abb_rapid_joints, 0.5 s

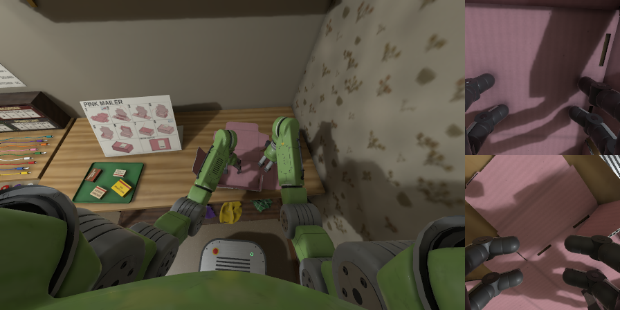R joints -5 -4 48 65 127 143 -9, 505 -146 87, -2 5 -100, -75 66 5, 40, tips 19 -28 131, 18 28 131, -18 27 130, -18 -28 131. L joints -18 7 22 73 136 126 63, 505 57 17, 2 -1 -100, 1 100 -1, 84, tips 18 43 146, 18 -57 146, -18 -45 147, -18 37 146. Torso joints 748. Base. Camera 101 3 781, 54 4 -84, 7 -100 0
T_ROB_R: MoveAbsJ [-5.3,-3.8,48.3,64.8,127.0,143.0,-8.8], vmax, fine, tool0;
T_ROB_R: g_MoveTo 39.8;
T_ROB_R: Set_thumb [18.7,-27.9,130.9];
T_ROB_R: Set_index [18.4,27.9,130.5];
T_ROB_R: Set_middle [-18.4,27.4,130.3];
T_ROB_R: Set_ring [-18.4,-27.7,130.8];
T_ROB_L: MoveAbsJ [-18.2,7.1,22.0,73.3,135.5,125.9,62.9], vmax, fine, tool0;
T_ROB_L: g_MoveTo 84.2;
T_ROB_L: Set_thumb [17.6,43.4,146.1];
T_ROB_L: Set_index [18.4,-56.8,146.4];
T_ROB_L: Set_middle [-18.4,-45.3,146.6];
T_ROB_L: Set_ring [-18.4,37.2,146.0];
Set_torso [747.8];
Set_base [0.0,0.0,0.0];

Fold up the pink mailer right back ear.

T_ROB_R: MoveAbsJ [-3.6,14.7,32.1,61.8,132.7,138.8,33.4], vmax, fine, tool0;
T_ROB_R: g_MoveTo 40.1;
T_ROB_R: Set_index [18.4,28.1,130.6];
T_ROB_R: Set_middle [-18.4,27.6,130.4];
T_ROB_R: Set_ring [-18.4,-28.0,130.9];
T_ROB_L: MoveAbsJ [-18.0,6.8,20.0,72.4,137.1,123.7,64.3], vmax, fine, tool0;
T_ROB_L: g_MoveTo 63.1;
T_ROB_L: Set_thumb [18.7,42.8,146.6];
T_ROB_L: Set_index [18.4,-42.3,146.6];
T_ROB_L: Set_middle [-18.4,-41.1,146.5];
T_ROB_L: Set_ring [-18.4,41.3,146.2];
Set_torso [746.5];
Set_base [-0.5,0.0,0.0];
